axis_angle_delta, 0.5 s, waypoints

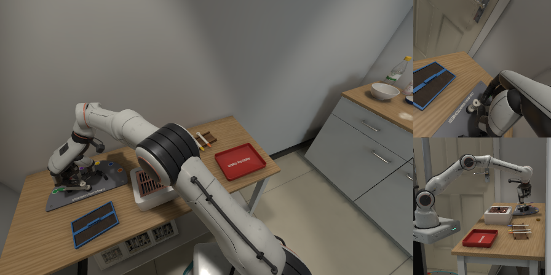R 417 631 53, -3 5 -100, -54 84 5, 0, tips 24 52 155, 26 80 157, 9 64 89, -15 60 80, -31 59 72. Base. Camera 22 154 671, 70 -4 -71, -6 -100 0

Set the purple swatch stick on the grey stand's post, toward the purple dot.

position: 0.3 0.1 -0.4; rotation: 0.29 -0.44 -0.85 2.1; thumb: 0.1 0.9 -0.4; index: 0.1 -0.9 -0.5; middle: 0.0 0.0 0.0; ring: 0.0 0.0 0.0; little: 0.1 0.0 0.0
base: 0.0 0.0 0.0
